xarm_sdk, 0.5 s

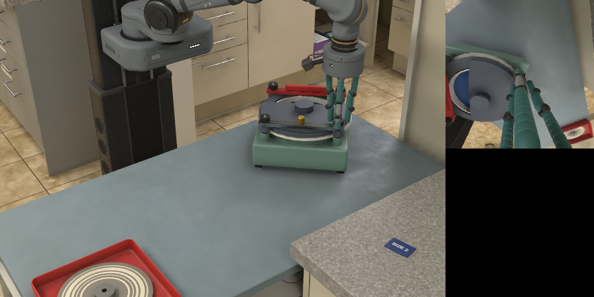R 649 236 150, -1 0 -100, 97 23 -1, 34. Base. Camera 1741 -799 993, -72 45 -53, 55 84 -3
arm.set_servo_cartesian([649.1, 236.2, 150.3, -179.4, 0.0, 103.3])
arm.set_gripper_position(223)
base.move(0.0, 0.0, 0.0)

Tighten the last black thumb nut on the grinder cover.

arm.set_servo_cartesian([649.4, 236.1, 150.0, -179.7, -0.1, 153.4])
arm.set_gripper_position(144)
